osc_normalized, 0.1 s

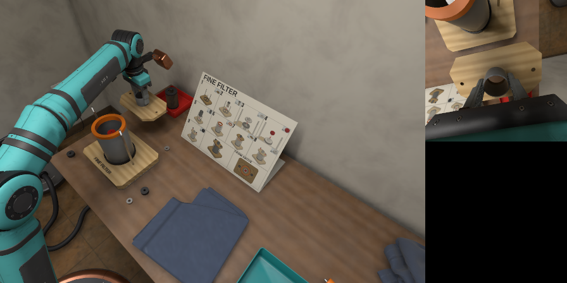R 793 197 1012, 0 0 -100, 17 99 0, 49. Base. Camera 281 -432 1654, 56 33 -76, 52 -85 1

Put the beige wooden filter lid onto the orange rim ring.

[-0.121, -0.008, 0.121, 0.000, -0.001, -0.007, 0.28, 0.000, 0.000, 0.000]
